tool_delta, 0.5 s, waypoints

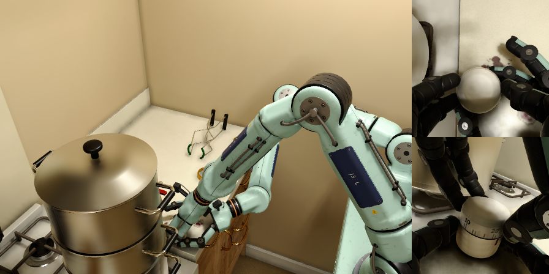R -93 924 771, -92 21 -33, -37 -19 91, 79, tips 0 -40 177, 15 86 178, -15 38 181. L -95 892 770, -45 87 19, 39 0 92, 52, tips 0 38 176, 15 -36 177, -15 -38 178. Camera 951, 0 58 81, 100 1 0

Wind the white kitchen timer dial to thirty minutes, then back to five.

R500500500500499501485t500508498i500500500m500489498 L500499500481496535486t500480495i500513497m500518496
